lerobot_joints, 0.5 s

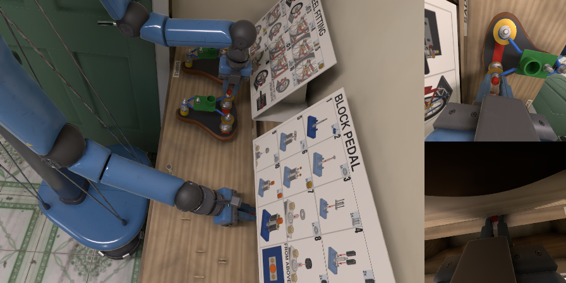R joints 9 5 66 34 -14 142, 628 -271 32, 86 0 -51, 0 100 0, 14. L joints -12 21 84 0 -105 -78, 547 114 133, 0 0 -100, -100 1 0, 23. Torso joints 815. Base. Camera 432 -544 865, 7 52 -85, 99 3 11
{"right_j1.pos": 9.0, "right_j2.pos": 5.4, "right_j3.pos": 65.9, "right_j4.pos": 33.8, "right_j5.pos": -14.3, "right_j6.pos": 142.5, "right_grip.pos": 15, "left_j1.pos": -12.3, "left_j2.pos": 20.6, "left_j3.pos": 84.0, "left_j4.pos": -0.2, "left_j5.pos": -104.8, "left_j6.pos": -78.2, "left_grip.pos": 24, "t1.pos": 815.0, "forward.pos": 0.0, "left.pos": 0.0, "turn_left.pos": 0.0}

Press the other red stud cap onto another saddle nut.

{"right_j1.pos": 5.4, "right_j2.pos": -3.0, "right_j3.pos": 84.1, "right_j4.pos": 25.9, "right_j5.pos": -24.1, "right_j6.pos": 150.4, "right_grip.pos": 9, "left_j1.pos": -12.2, "left_j2.pos": 20.6, "left_j3.pos": 84.0, "left_j4.pos": -0.2, "left_j5.pos": -104.7, "left_j6.pos": -78.3, "left_grip.pos": 24, "t1.pos": 815.0, "forward.pos": 0.1, "left.pos": 0.0, "turn_left.pos": 0.0}
